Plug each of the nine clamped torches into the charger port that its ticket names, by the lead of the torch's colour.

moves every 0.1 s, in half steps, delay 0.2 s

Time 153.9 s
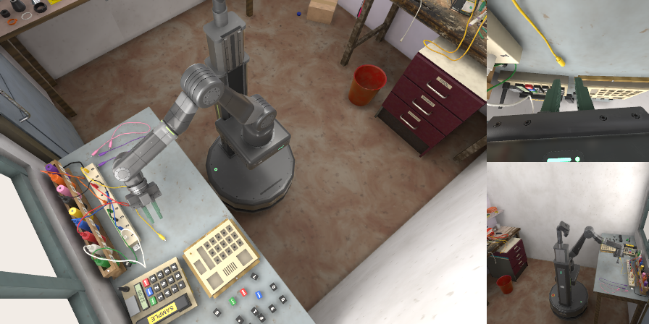C566 R419774311536571439582506556021e465685390

hold
R501498502500500500500
hold
hold
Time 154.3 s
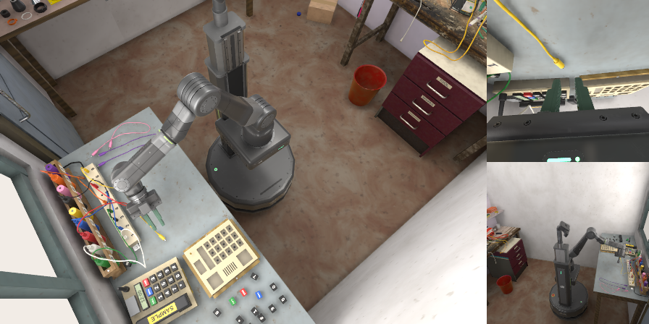C566 R419775308539570440584501555021e464686389

hold
R500500500
R496504498503492503500
R490510498505482506500
R482514492508466509500
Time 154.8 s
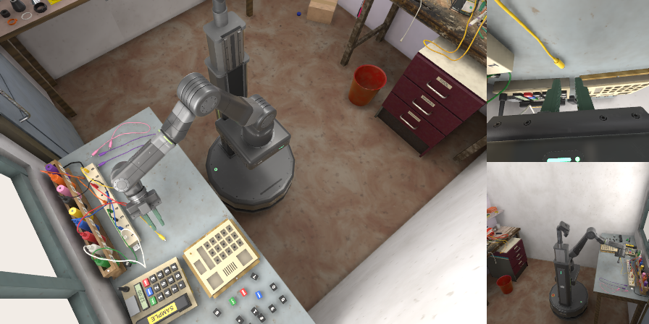C566 R419776308539571441583500556021e463687388

R475516490512456511500
R479518491511464509500
R489514496507476505500
R497506500
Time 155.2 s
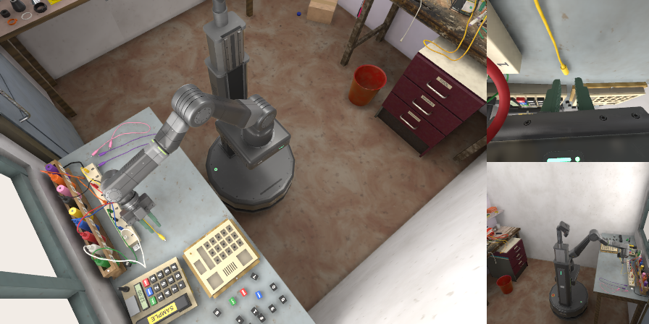C566 R414779306547577458566501575021e457696380

hold
R503500500500500500500
hold
hold
